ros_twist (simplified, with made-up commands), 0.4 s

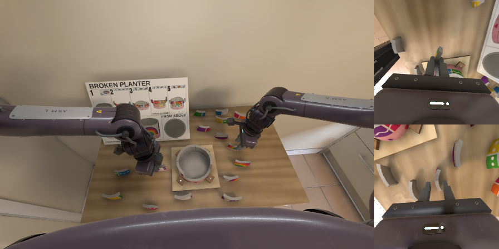R 441 -263 61, 2 11 -99, 98 -20 0, 30. L 348 99 98, -2 -9 -100, 97 -25 1, 10. Base. Camera 128 -5 700, 56 -5 -82, -8 -100 0

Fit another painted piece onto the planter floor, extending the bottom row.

right_twist: {linear: {x: 0.000, y: -0.001, z: 0.000}, angular: {x: 0.00, y: 0.00, z: 0.00}}
right_gripper: {position: 0.030}
left_twist: {linear: {x: -0.153, y: -0.226, z: 0.126}, angular: {x: 0.10, y: 0.00, z: 1.06}}
left_gripper: {position: 0.000}
cmd_vel: {linear: {x: 0.000, y: 0.000}, angular: {z: 0.000}}
